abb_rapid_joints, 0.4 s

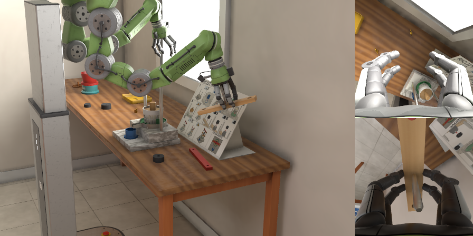R joints 31 -9 64 74 126 140 50, 491 -445 1049, 29 -17 -94, 70 71 9, 33, tips 18 -25 146, 18 25 146, -18 25 146, -18 -25 146. L joints 10 -12 95 45 53 -138 161, 562 276 1131, 34 5 -94, 46 -88 12, 62, tips 18 39 147, 18 -38 147, -18 -39 146, -18 38 146. Torso joints 770. Base. Camera -479 -1942 1540, 42 85 -30, 90 -44 0
T_ROB_R: MoveAbsJ [31.3,-9.5,64.4,74.0,126.4,140.1,50.0], vmax, fine, tool0;
T_ROB_R: g_MoveTo 33.3;
T_ROB_R: Set_thumb [18.0,-24.7,145.9];
T_ROB_R: Set_index [18.4,24.6,146.0];
T_ROB_R: Set_middle [-18.4,24.8,145.8];
T_ROB_R: Set_ring [-18.4,-24.7,145.6];
T_ROB_L: MoveAbsJ [9.8,-12.2,95.5,44.8,52.9,-137.7,161.3], vmax, fine, tool0;
T_ROB_L: g_MoveTo 61.7;
T_ROB_L: Set_thumb [18.4,39.2,146.6];
T_ROB_L: Set_index [18.4,-38.5,146.6];
T_ROB_L: Set_middle [-18.4,-39.0,146.3];
T_ROB_L: Set_ring [-18.4,38.5,146.2];
Set_torso [770.4];
Set_base [0.0,0.0,0.0];

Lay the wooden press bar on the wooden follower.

T_ROB_R: MoveAbsJ [31.3,-9.3,64.3,73.9,126.4,140.0,50.0], vmax, fine, tool0;
T_ROB_R: g_MoveTo 18.4;
T_ROB_R: Set_thumb [18.1,2.6,133.8];
T_ROB_R: Set_index [18.4,-14.4,126.7];
T_ROB_R: Set_middle [-18.4,-13.0,127.4];
T_ROB_R: Set_ring [-18.4,12.8,127.3];
T_ROB_L: MoveAbsJ [9.7,-12.0,95.3,44.7,52.8,-137.6,161.3], vmax, fine, tool0;
T_ROB_L: g_MoveTo 62.2;
T_ROB_L: Set_thumb [18.4,39.8,146.7];
T_ROB_L: Set_index [18.4,-38.8,146.6];
T_ROB_L: Set_middle [-18.4,-38.9,146.4];
T_ROB_L: Set_ring [-18.4,38.4,146.2];
Set_base [-100.6,63.8,0.2];
